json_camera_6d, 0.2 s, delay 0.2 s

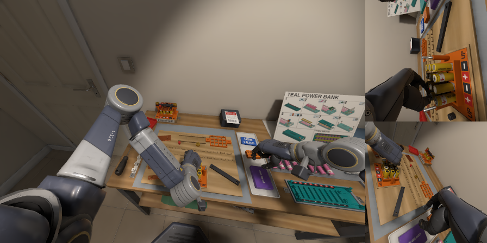R 306 160 485, 0 72 69, -50 -60 63, 15, tips 15 26 125, 15 69 126, 6 43 78, -9 40 66, -21 39 59. L 12 191 578, -44 18 88, -76 45 -47, 3, tips 14 -35 124, 15 -61 125, 7 -45 63, -10 -43 56, -22 -42 51. Base. Camera 1458, 0 -72 -69
{"right": {"position": [0.306, 0.160, 0.485], "rotation": [-0.863, 0.350, -0.364, -0.505, -0.596, 0.625], "gripper": 0.015, "thumb": [0.015, 0.026, 0.125], "index": [0.015, 0.069, 0.126], "middle": [0.006, 0.043, 0.078], "ring": [-0.009, 0.040, 0.066], "little": [-0.021, 0.039, 0.059]}, "left": {"position": [0.012, 0.191, 0.578], "rotation": [0.484, 0.873, 0.058, -0.758, 0.452, -0.470], "gripper": 0.003, "thumb": [0.014, -0.035, 0.124], "index": [0.015, -0.061, 0.125], "middle": [0.007, -0.045, 0.063], "ring": [-0.010, -0.043, 0.056], "little": [-0.022, -0.042, 0.051]}, "base": [0.000, 0.000, 0.000]}

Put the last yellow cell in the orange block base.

{"right": {"position": [0.306, 0.160, 0.485], "rotation": [-0.863, 0.350, -0.364, -0.505, -0.595, 0.625], "gripper": 0.096, "thumb": [0.015, -0.012, 0.123], "index": [0.023, 0.106, 0.124], "middle": [0.006, 0.104, 0.126], "ring": [-0.010, 0.040, 0.066], "little": [-0.021, 0.039, 0.059]}, "left": {"position": [0.012, 0.193, 0.580], "rotation": [0.485, 0.873, 0.054, -0.759, 0.451, -0.470], "gripper": 0.000, "thumb": [0.022, -0.051, 0.119], "index": [0.018, -0.046, 0.119], "middle": [0.007, -0.045, 0.063], "ring": [-0.011, -0.043, 0.055], "little": [-0.021, -0.041, 0.052]}, "base": [0.000, 0.000, 0.000]}
